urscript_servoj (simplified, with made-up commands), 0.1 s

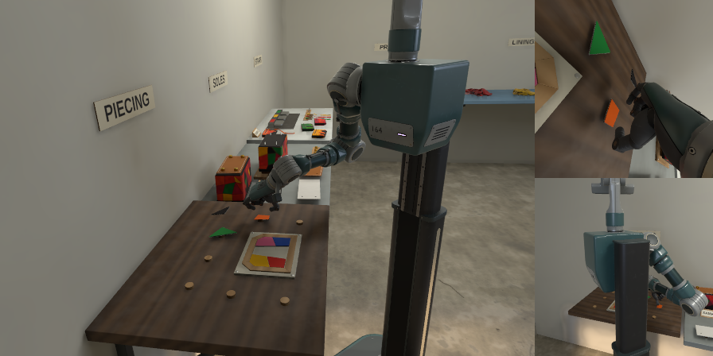R joints -38 26 11 131 -16 -89 49, 227 -400 858, -30 -27 -92, 66 -75 0, 32, tips 16 14 108, 16 79 109, 7 43 74, -10 40 66, -22 39 59. Torso joints 795. Base. Camera 885 589 1446, -53 -77 -36, -81 58 -4
servoj([-0.6636, 0.4504, 0.1918, 2.2825, -0.2783, -1.5589, 0.8467])
rq_move(170)
set_thumb([0.016, 0.014, 0.108])
set_index([0.016, 0.079, 0.109])
set_middle([0.007, 0.043, 0.074])
set_ring([-0.010, 0.040, 0.066])
set_little([-0.022, 0.039, 0.059])
set_torso([0.795])
set_base([0.000, 0.000, 0.0000])

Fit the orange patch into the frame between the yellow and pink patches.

servoj([-0.6570, 0.4465, 0.1866, 2.2597, -0.2826, -1.5532, 0.8530])
set_ring([-0.010, 0.040, 0.065])
set_base([0.000, 0.000, 0.0001])
